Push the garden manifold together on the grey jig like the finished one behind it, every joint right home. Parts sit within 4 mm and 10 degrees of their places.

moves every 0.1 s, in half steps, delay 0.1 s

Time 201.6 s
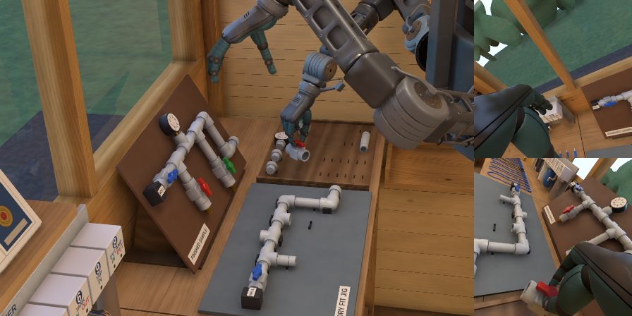C528 R530740719501600499424500435007t515532624i515563625m507545563r490543555e609653790 L497635597500600500599499512096t515512623i521394624m504394625r487393622e570635540

R479498391500474500500
R481498389500474500500
R485500389498474500500
R487500387498476502500
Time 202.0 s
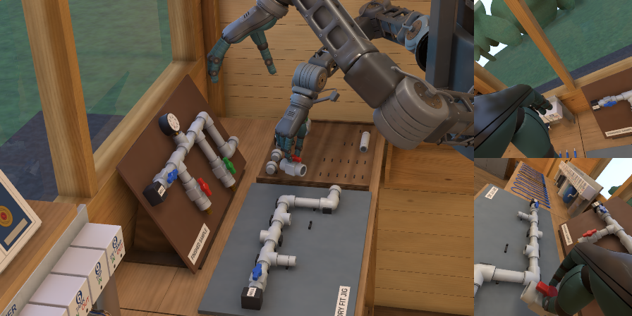C528 R526739693501600499440500420007t515532624i515563625m507545563r490543555e590681785 L497635597501600500599499512096t515512623i521394624m504394625r487393622e570635540

R493500386500476502500
R497500386500478500500e422572431
R501498388500480500500e423558424
R505498387500480500500
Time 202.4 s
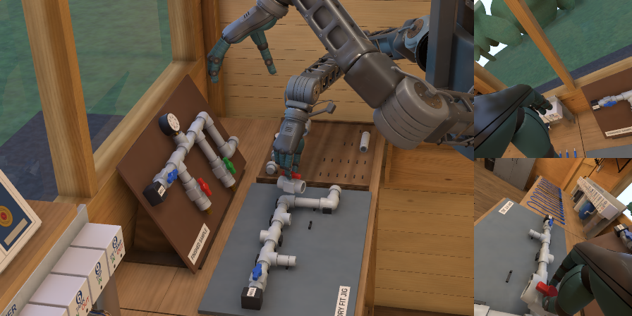C528 R525739670501600499454499411007t515532624i515563625m507545563r490543555e574696770 L497635597501600500599499512096t515512623i521394624m504394625r487393622e570635540

R511500387500482500500
R513500389500482500500
R517500389500484500500
R517498389498486500500
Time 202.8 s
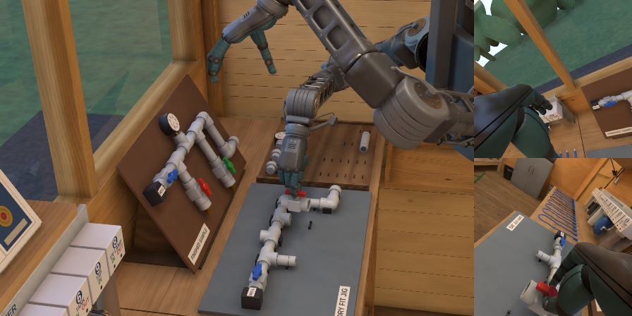C528 R527739647501600500467500406007t515532624i515563625m507545563r490543555e561705752 L497635597501600500599499512096t515512623i521394624m504394625r487393622e570635540

R517500387498488502500
R517500389500488502500
R515504389500490500500
R516510393500492500500
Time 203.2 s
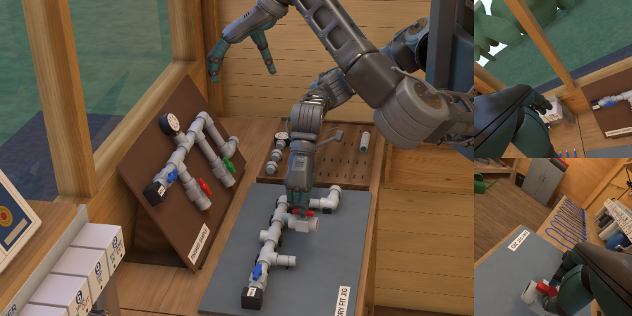C528 R530739626500600499474500403007t515532624i515563625m507545563r490543555e555709737 L497635597501600500599499512096t515512623i521394624m504394625r487393622e570635540

R515524409
R510536431498498500500
R506542460498498500500e504510468
R503536482
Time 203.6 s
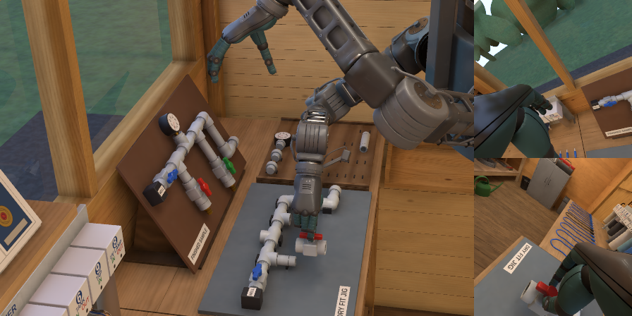C528 R533745606501600499478500402007t515532624i515563625m507545563r490543555e552712718 L497635597501600500599499512096t515512623i521394624m504394625r487393622e570635540

R502522494
hold
hold
hold
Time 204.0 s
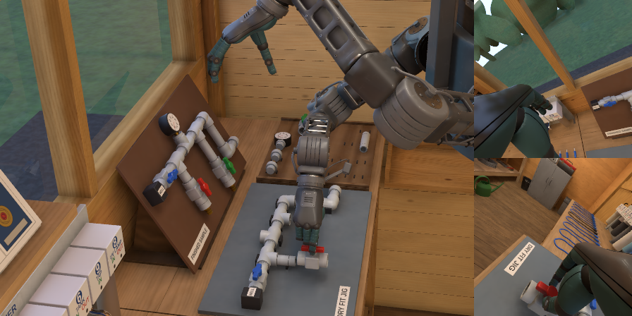C528 R534749605501600499479499402007t515532624i515563625m507545563r490543555e553713717 L497635597500600500599499512096t515512623i521394624m504394625r487393622e570635540

hold
hold
hold
R498498502
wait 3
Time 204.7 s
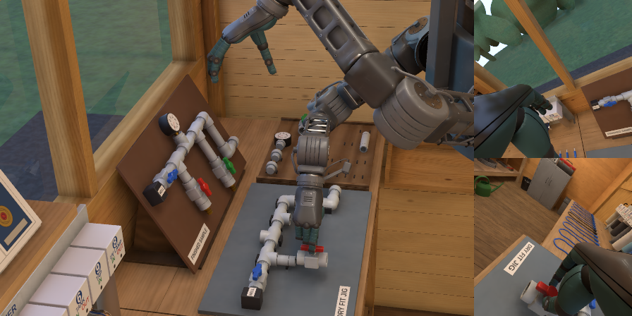C528 R534749605501600499478499402007t515532624i515563625m507545563r490543555e553713718 L497635597500600501599499512096t515512623i521394624m504394625r487393622e570635540

R500506506
R499510512
R499514518
R499516520
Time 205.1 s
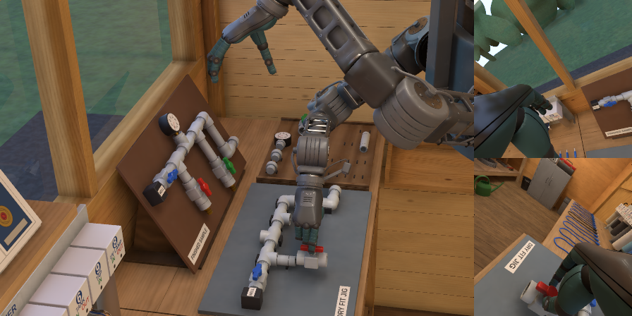C528 R533750606501600499478499402007t515532624i515563625m507545563r490543555e553713719 L497635597500600501599499512096t515512623i521394624m504394625r487393622e570635540

R501520520
R501520518
R501518512
R498516508
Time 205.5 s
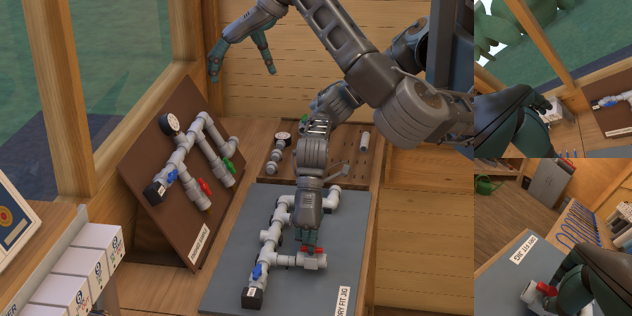C528 R533754610501600499478499402007t515532624i515563625m507545563r490543555e555715723 L497635597500600501599499512096t515512623i521394624m504394625r487393622e570635540

R500514502
R500510500
hold
hold
